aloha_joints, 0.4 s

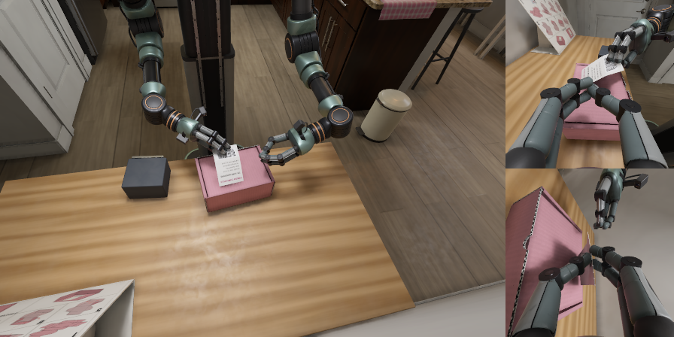R joints -27 -7 103 78 -51 -83, 392 -28 938, 61 75 -24, 34 2 94, 0, tips 0 -5 145, 12 7 146, -12 7 147. L joints 3 9 81 80 -86 -5, 446 84 946, 7 -94 -34, -100 -7 0, 0, tips 0 5 144, 12 -4 146, -12 -4 146. Torso joints 851. Base. Camera 868 -95 1506, -56 19 -81, 24 97 6
[0.060, 0.164, 1.412, 1.395, -1.496, -0.079, 0.00, 0.000, 0.005, 0.144, 0.012, -0.004, 0.146, -0.012, -0.004, 0.146, -0.478, -0.119, 1.794, 1.353, -0.886, -1.450, 0.00, 0.000, -0.005, 0.145, 0.012, 0.007, 0.146, -0.012, 0.007, 0.147, 0.851, 0.000, 0.000, 0.000]

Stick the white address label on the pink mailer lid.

[0.071, 0.127, 1.399, 1.357, -1.491, -0.080, 0.00, 0.000, 0.004, 0.144, 0.012, -0.003, 0.146, -0.012, -0.004, 0.146, -0.469, -0.109, 1.755, 1.436, -0.875, -1.558, 0.00, 0.000, 0.009, 0.137, 0.012, -0.004, 0.141, -0.012, -0.006, 0.141, 0.851, 0.000, 0.000, 0.000]
